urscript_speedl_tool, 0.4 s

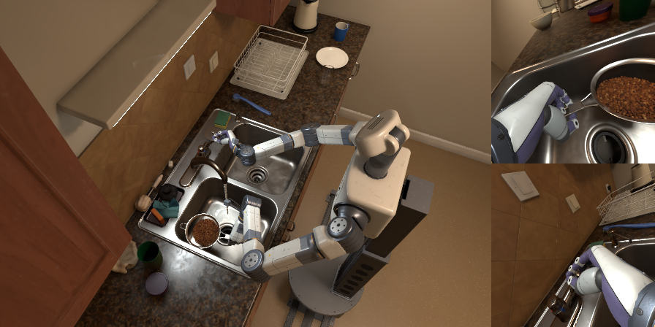R -150 1403 1080, -91 36 20, 18 -9 98, 0, tips 16 42 123, 21 49 124, 4 54 126, -12 47 121, -27 49 109. L -67 1576 625, -30 95 5, 22 2 98, 0, tips 17 -42 106, 19 -51 109, 7 -44 66, -10 -41 58, -22 -41 53. Base. Camera 2427, 0 83 55, 100 0 0

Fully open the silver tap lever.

speedl(in_tool([0.000, 0.000, 0.000, 0.00, 0.00, 0.00]), a=5) # right
rq_move(255) # right
set_thumb([0.000, 0.000, 0.000]) # right
set_index([0.000, -0.003, 0.000]) # right
set_middle([-0.002, -0.002, 0.000]) # right
set_ring([0.000, 0.000, 0.000]) # right
set_little([0.000, 0.000, 0.000]) # right
speedl(in_tool([0.000, 0.000, 0.000, 0.00, 0.00, 0.00]), a=5) # left
rq_move(255) # left
set_thumb([0.000, 0.000, 0.000]) # left
set_index([0.000, 0.000, 0.000]) # left
set_middle([0.000, 0.000, 0.000]) # left
set_ring([0.000, 0.000, 0.000]) # left
set_little([0.000, 0.000, 0.000]) # left
set_base([0.000, 0.000, 0.000])
